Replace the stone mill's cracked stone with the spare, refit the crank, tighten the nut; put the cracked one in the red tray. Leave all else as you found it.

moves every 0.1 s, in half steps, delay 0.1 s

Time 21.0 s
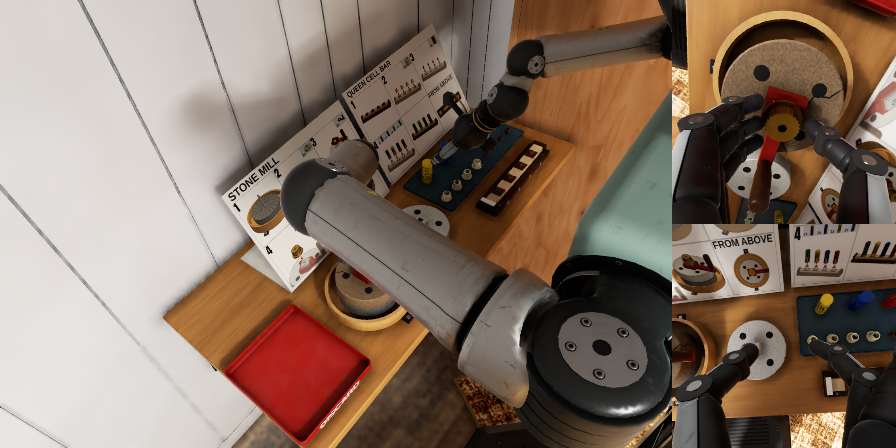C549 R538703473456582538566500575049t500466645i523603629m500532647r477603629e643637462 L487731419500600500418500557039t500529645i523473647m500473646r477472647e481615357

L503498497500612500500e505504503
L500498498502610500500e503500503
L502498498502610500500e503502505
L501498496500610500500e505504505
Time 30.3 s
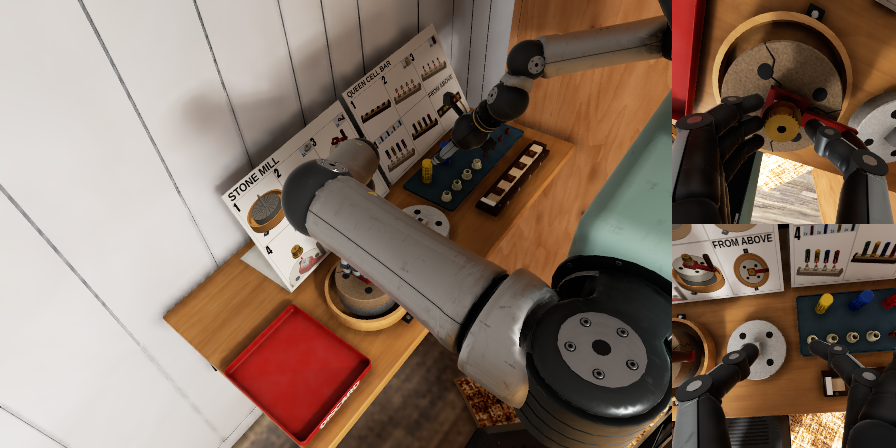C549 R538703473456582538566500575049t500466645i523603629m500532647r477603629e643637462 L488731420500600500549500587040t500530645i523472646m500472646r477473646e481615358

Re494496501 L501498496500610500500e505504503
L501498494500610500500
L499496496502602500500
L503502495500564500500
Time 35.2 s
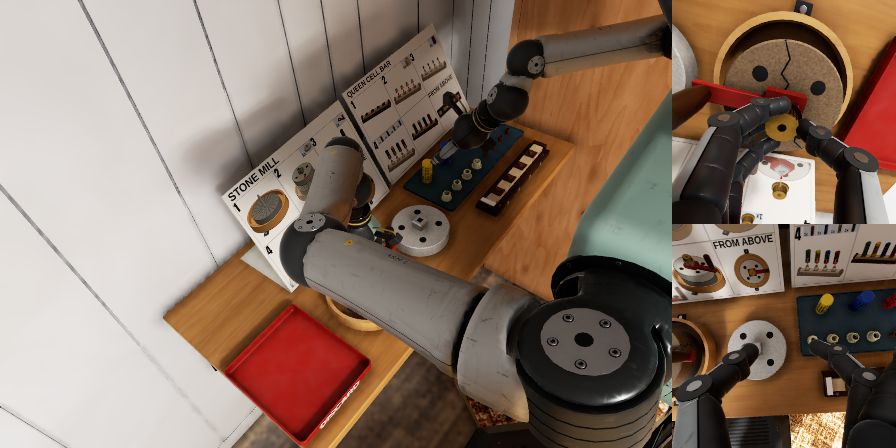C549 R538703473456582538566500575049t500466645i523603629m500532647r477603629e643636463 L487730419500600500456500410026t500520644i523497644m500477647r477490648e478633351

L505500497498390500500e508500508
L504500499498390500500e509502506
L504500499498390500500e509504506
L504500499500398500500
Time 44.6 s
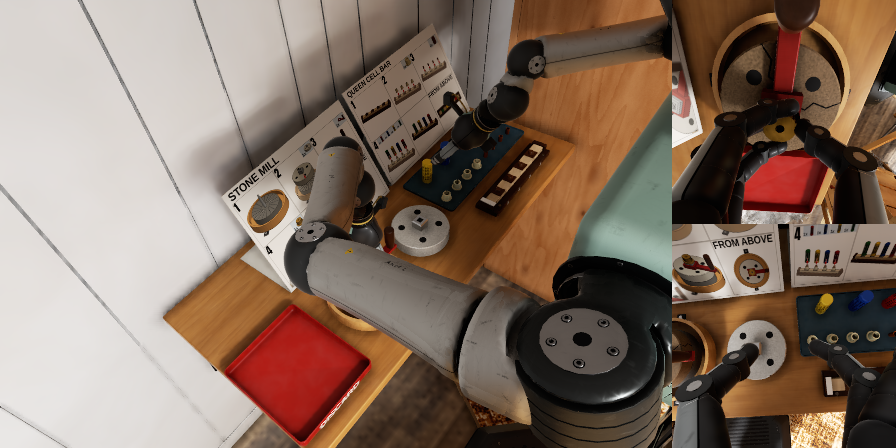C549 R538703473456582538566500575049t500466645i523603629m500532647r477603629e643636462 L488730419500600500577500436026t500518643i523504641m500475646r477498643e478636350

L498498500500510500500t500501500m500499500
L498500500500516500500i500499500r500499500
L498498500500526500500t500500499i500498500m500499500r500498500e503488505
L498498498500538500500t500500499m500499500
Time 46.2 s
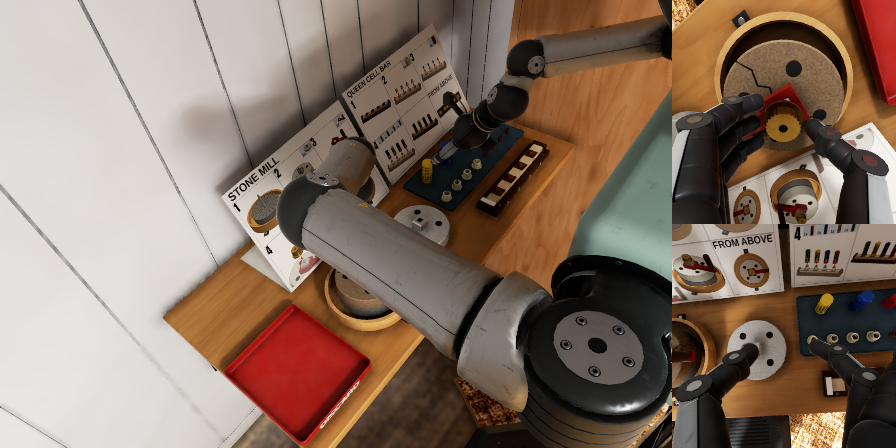C549 R538703473456582538566500575049t500466645i523603629m500532647r477603629e643636462 L487730419500600500401500489043t500530645i523473646m500470647r477473646e479619355

L500498498500608500500e510484510
Re494502501 L500498498502610500500e507500506
L501498496500610500500e505502505
L498496498500608500500e505502505
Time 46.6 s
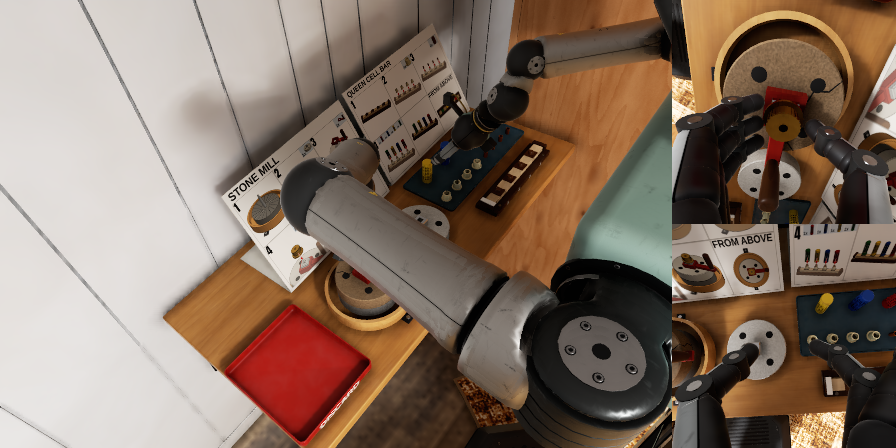C549 R538703473456582538566500575049t500466645i523603629m500532647r477603629e643637463 L487730420500600500425500566040t500530645i523473646m500472647r477473646e481615357

Re496502501 L503502495500608500500e503506503
L500496498502610500500e500506500
L500496498502610500500e503500505
L503502495500610500500e505506503
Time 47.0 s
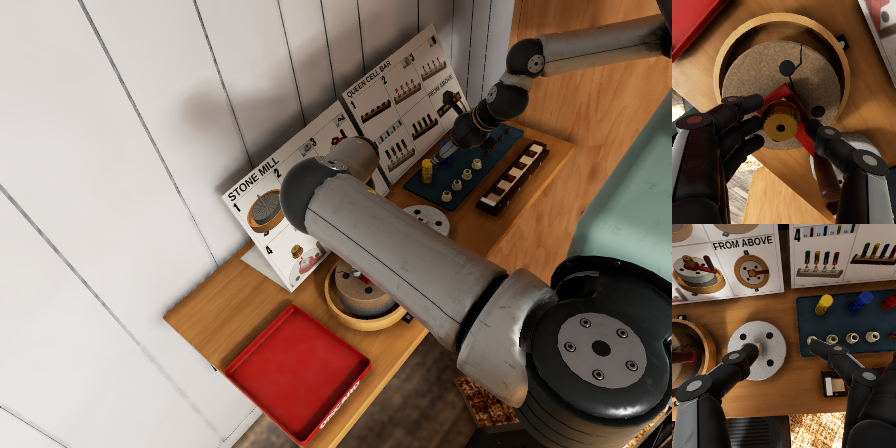C549 R538703473456582538566500575049t500466645i523603629m500532647r477603629e643636463 L487730420500600500499500600040t500530645i523473646m500472647r477473646e481614358

L503498497500610500500e503506505
L501498496500608500500e503504503
L501498496502610500500e502498502
L501498494502610498500e500498500
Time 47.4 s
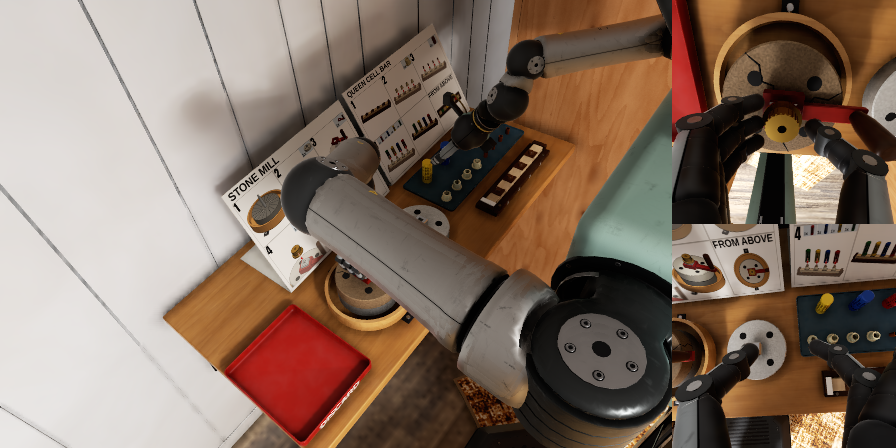C549 R538703473456582538566500575049t500466645i523603629m500532647r477603629e643636463 L487730420500600500573500568040t500530645i523473646m500472647r477473646e482615358

L501498494500610500500
L501498496500602500500
L501498496500562500500
L501498496
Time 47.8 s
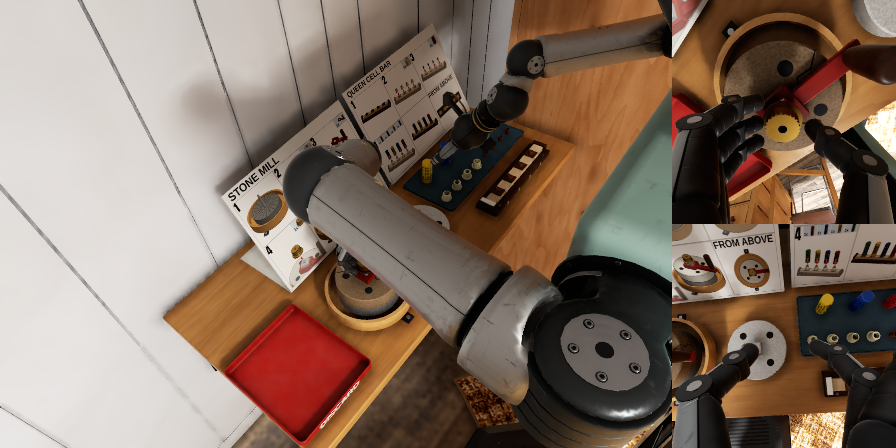C549 R538703473456582538566500575049t500466645i523603629m500532647r477603629e643636463 L488730419500600500600500498040t500530645i523473646m500472647r477473646e483611359

L498498498500502500500
hold
L501498496t500499500i500501500m500502500r500501500
Lt500496500i500504500m500505500r500504500
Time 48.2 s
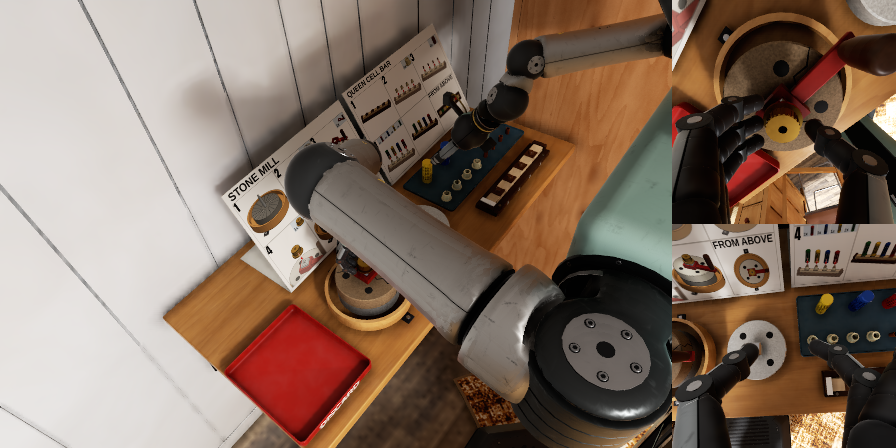C549 R538703473456582538566500575049t500466645i523603629m500532647r477603629e643636463 L487730419500600500600500495040t500530645i523473646m500472647r477473646e483610359

hold
Lt500496500i500504500m500505500r500504500
Lt500496500i500504500m500501500r500504500
L501498496502498500500t500496500i500504500m500500499r500504500
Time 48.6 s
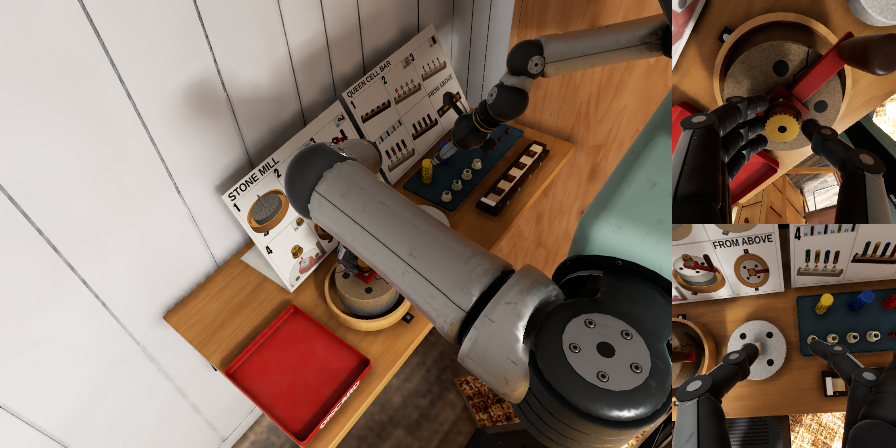C549 R538703473456582538566500575049t500466645i523603629m500532647r477603629e643636463 L488730419500600500600500495033t500526645i523477646m500476647r477477646e483610359

Lt500496500i500504500r500504500
Lt500496500i500504500r500504500
Lt500496500i500504500r500504500
Lt500501500i500504500m500499500r500504500
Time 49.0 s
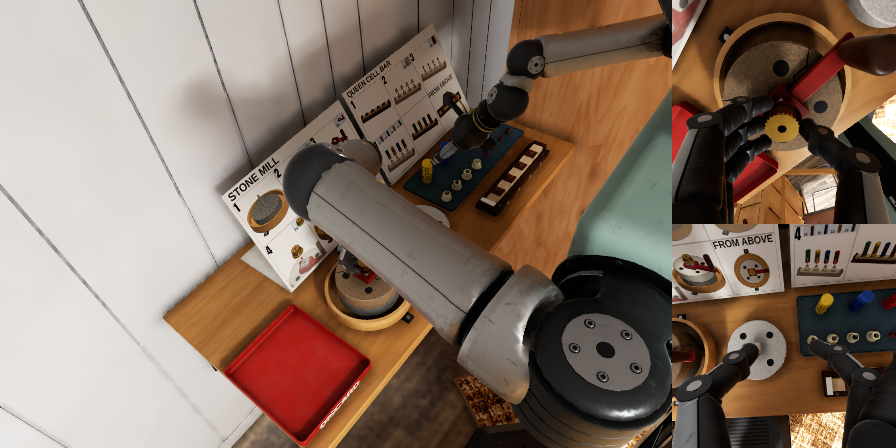C549 R538703473456582538566500575049t500466645i523603629m500532647r477603629e643636463 L488730419500600500600500496030t500523645i523481646m500475646r477481646e483610359

L498498498500498500500i500504500r500504500
Li500504500r500504500
Li500504500r500504500
Li500504500r500504500
L501498496500498500500i500504500r500504500
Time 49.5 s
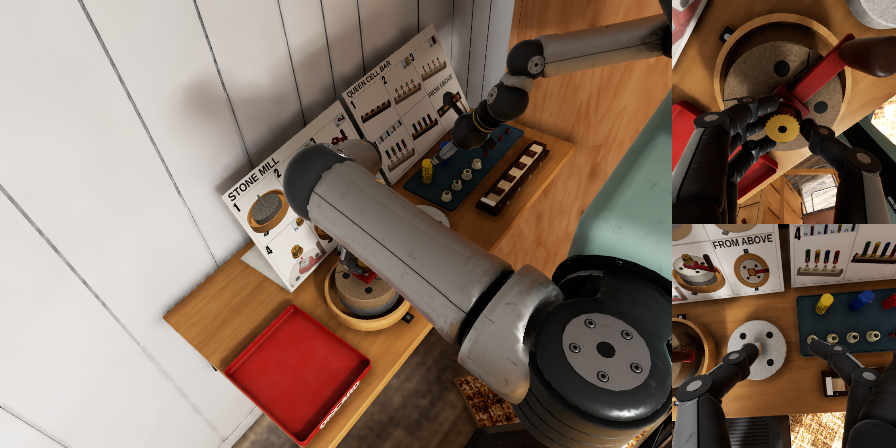C549 R538703473456582538566500575049t500466645i523603629m500532647r477603629e643636463 L488730419500600500600500497032t500524645i523486646m500474646r477486646e483610359

L501498496500494500500i500504500r500504500
L500498498500488500500i500504500r500505500
L500498498500478500500i500504500r500505500
L501498496500464500500i500504500r500505500
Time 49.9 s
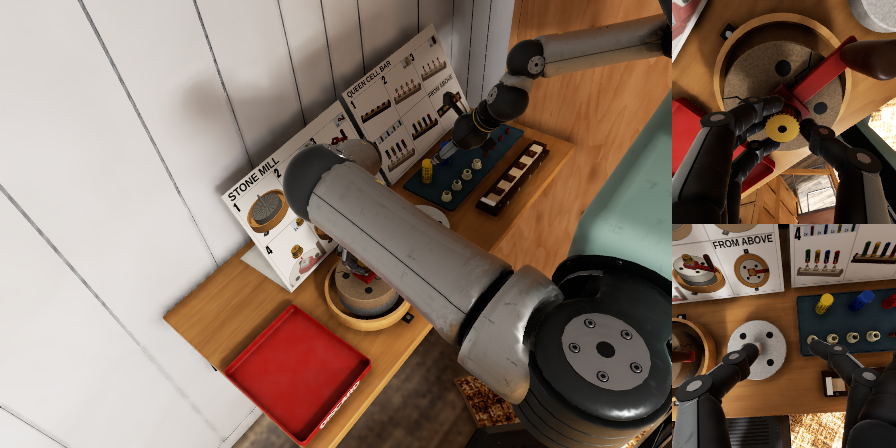C549 R538703473456582538566500575049t500466645i523603629m500532647r477603629e643636463 L488730419500600500600500501032t500524645i523490646m500474646r477491646e483611359

L501500496500434500500i500505500
L500500498500406500500t500495499i500501499m500502500r500502499
L498498498500392500500t500490497i500503498m500505499r500503498
L498498498500390500500t500486495i500504497m500507498r500505497
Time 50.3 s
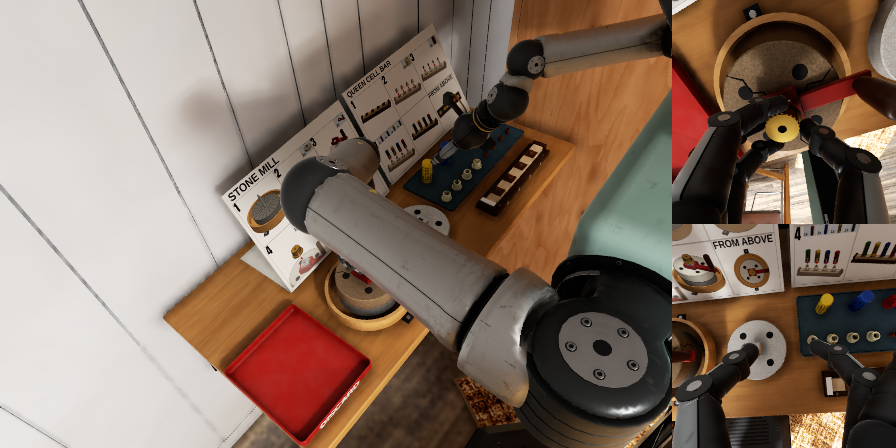C549 R538703473456582538566500575049t500466645i523603629m500532647r477603629e643636463 L488730419500600500588500547032t500524645i523495646m500474646r477495647e481615357

L498498498500390500500t500488496m500506499
L497498495500390500500i500503499m500507499
L497498493498390500500i500501500m500508498r500501500
L499498494498390500500m500509498
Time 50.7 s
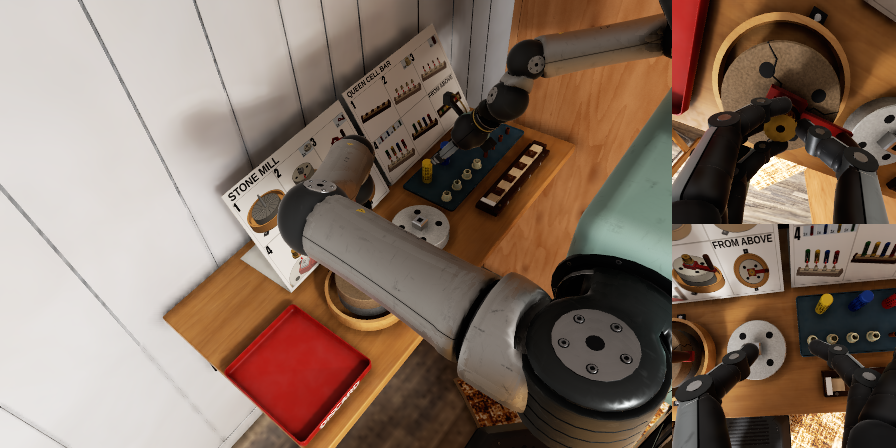C549 R538703473456582538566500575049t500466645i523603629m500532647r477603629e643636463 L487730420500600500523500597027t500519644i523498644m500475646r477499644e479622354

L499498494500392500500t500490497
L499498494500392500500
L502498492500390500500
L502498492498390500500i500502500r500501500
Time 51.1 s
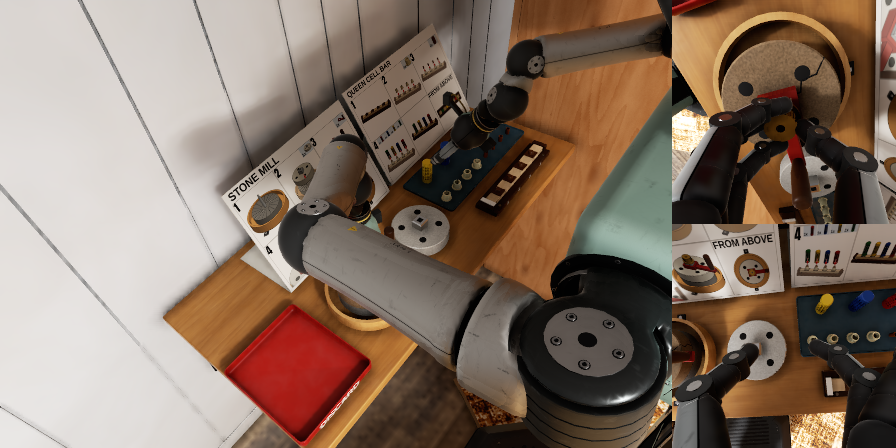C549 R538703473456582538566500575049t500466645i523603629m500532647r477603629e643636463 L487730420500600500444500583026t500519644i523498644m500475646r477499644e478629352

L502498492498392500500e505512503
L503498495500390500500t500489496e503502505
L503498495500390500500m500509498e503502503
L505498495500390500500m500510498e504504501
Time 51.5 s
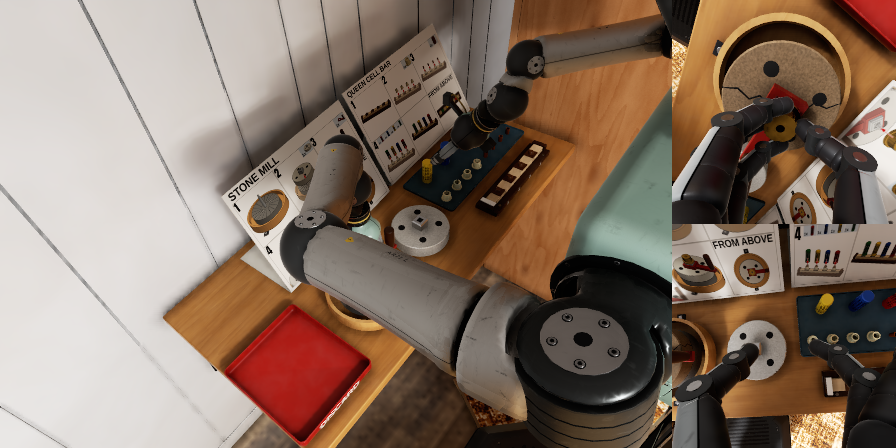C549 R538703473456582538566500575049t500466645i523603629m500532647r477603629e643636463 L486730419500600500401500514026t500519644i523499644m500475646r477499645e478632351

L505498495500392500500e505502507
L505498497500392500500e505496507
L505498497500390500500e505496507
L504498499500390500500e505504503
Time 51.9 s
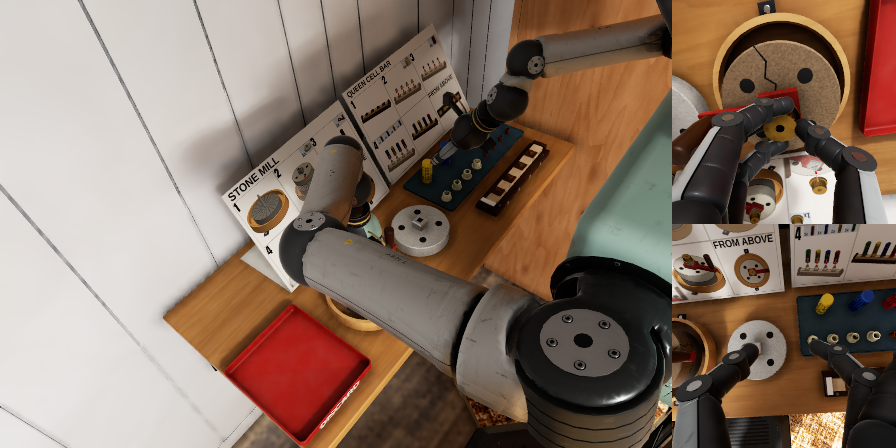C549 R538703473456582538566500575049t500466645i523603629m500532647r477603629e643636463 L487730419500600500423500436026t500519644i523500644m500475647r477499645e478632351

L504498499500390500500e505502505
L504498499500390500500e505500505
L504498501500390500500e505500503
L502498500500388500500e505496505
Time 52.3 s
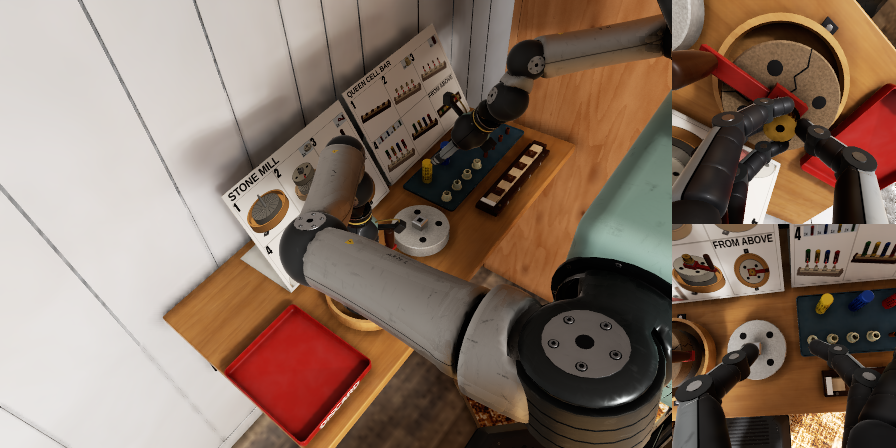C549 R538703473456582538566500575049t500466645i523603629m500532647r477603629e643636463 L487730418500600500495500400026t500519644i523500644m500475647r477499645e478632351

L502498502500390500500
L502498502500400500500e506512499
L500498500502436500500
hold
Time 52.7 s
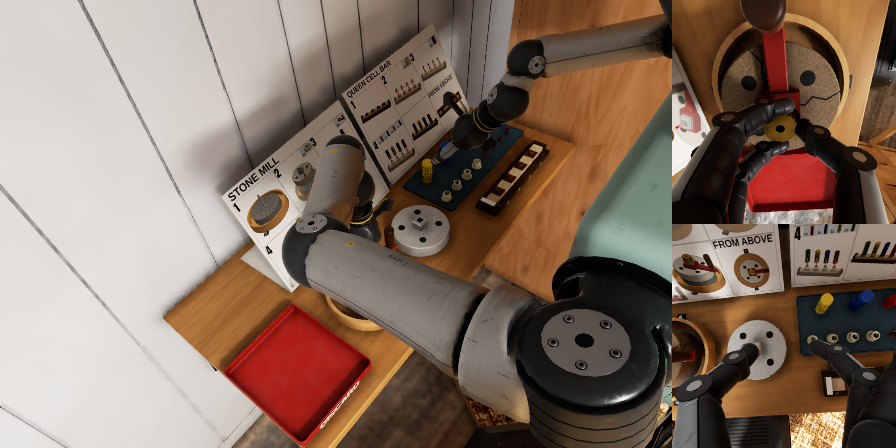C549 R538703473456582538566500575049t500466645i523603629m500532647r477603629e643636463 L488729419500600500570500428026t500519644i523500644m500475647r477500645e478633351

hold
L498498500500500500500
hold
hold
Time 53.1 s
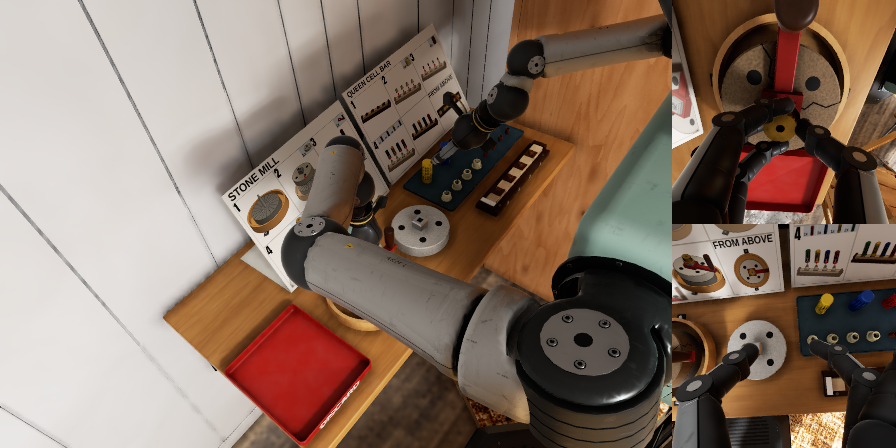C549 R538703473456582538566500575049t500466645i523603629m500532647r477603629e643636463 L488729419500600500577500436026t500519644i523500644m500475647r477500645e478634350

L498496500
L498494500
L498494500i500501500m500511497r500499501
L498492500
hold
L498492500
Lr500501500
hold
L498494500t500492498m500509498
L498498500502504500500t500497499m500503499r500500499
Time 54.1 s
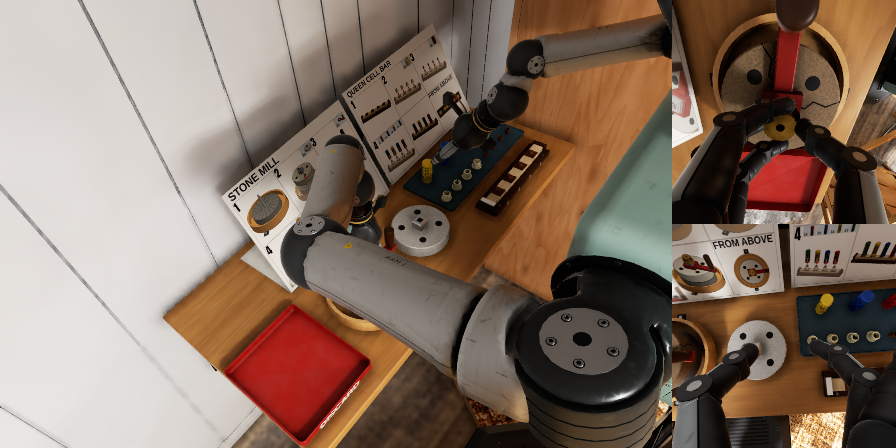C549 R538703473456582538566500575049t500466645i523603629m500532647r477603629e643636463 L488729419500600500577500436026t500519644i523501644m500475647r477499645e478634350

L498502500500506500500t500501500m500499500r500499500
L498502500500510500500i500499500r500498500
L498500498500514500500i500498500m500499500r500497501
L498500498502524500500t500501500i500497500m500498500
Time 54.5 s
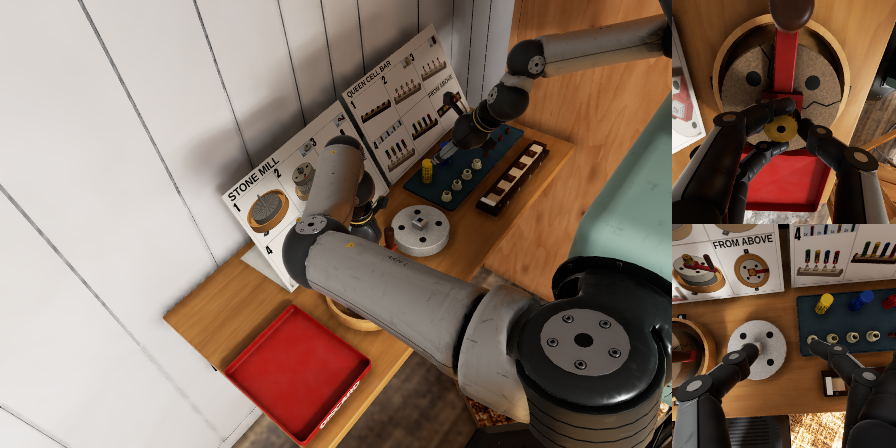C549 R538703473456582538566500575049t500466645i523603629m500532647r477603629e643636463 L488730419500600500573500432029t500521645i523501644m500474647r477499645e478634351

L498500498502538500500t500503499i500496500m500496500r500495500
L498498498500566500500t500507500i500489501m500493500r500488501
L500496498500596500500t500512500i500485502m500491500r500480501
L501498496502608500500t500513500i500476502r500480501e500470508
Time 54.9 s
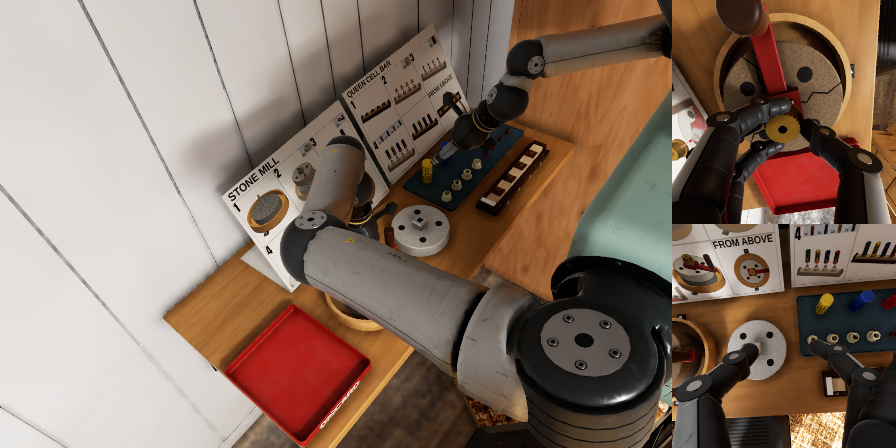C549 R538703473456582538566500575049t500466645i523603629m500532647r477603629e643636463 L487730419500600500541500409038t500525644i523494644m500470647r477492645e478632351

L499498496502610500500t500507501i500480502m500496500r500483501
L497498495500608500500t500501500i500487501m500499500
L498498498500608500500t500497500m500502500r500495500
L500498498502610500500t500496500e509468516
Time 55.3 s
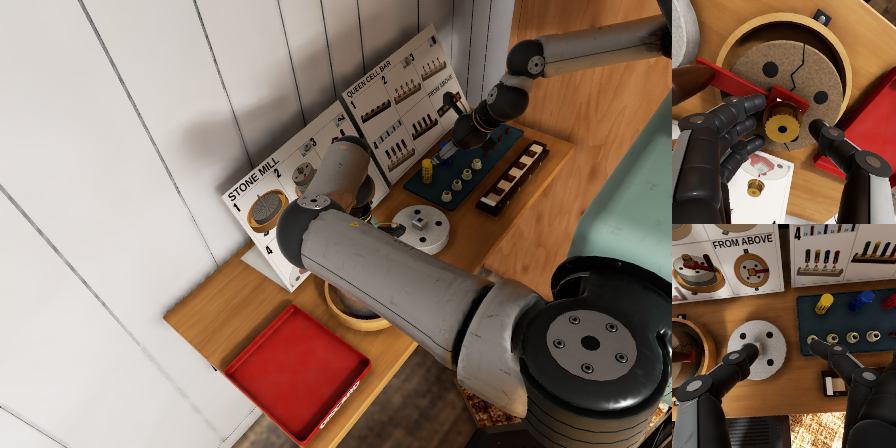C549 R538703473456582538566500575049t500466645i523603629m500532647r477603629e643636463 L487730419500600500460500408051t500533645i523474647m500465647r477473647e478626353

L500496498502610500500t500496500m500503500
L500496498500608500500m500503500
L500498498500610500500m500504500
L500498500500610500500m500504500
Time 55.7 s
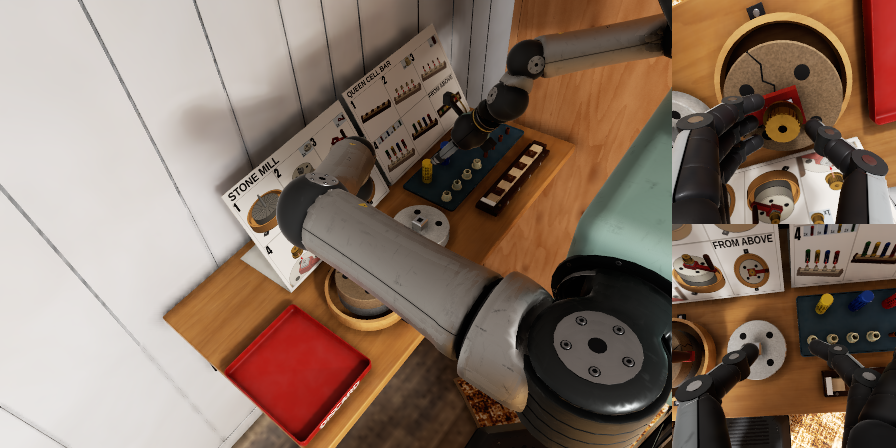C549 R538703473456582538566500575049t500466645i523603629m500532647r477603629e643636463 L487730419500600500405500468045t500530645i523473647m500468647r477472646e479619355

L500498498500608500500m500504500
L503498497502610500500m500503500e505492505
L500498498502610500500e500508502
L499500496500608500500e503508503
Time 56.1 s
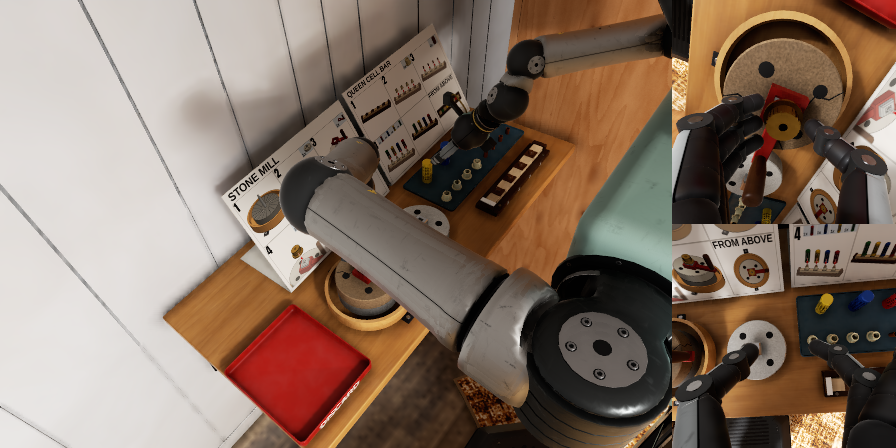C549 R538703473456582538566500575049t500466645i523603629m500532647r477603629e643636463 L487730419500600500413500549040t500529645i523473647m500472647r477472646e481614357

L500498498500608500500e507502508
L502498498500608500500e507502506
L502498498500610500500e505506503
L503498497500610500500e503502505
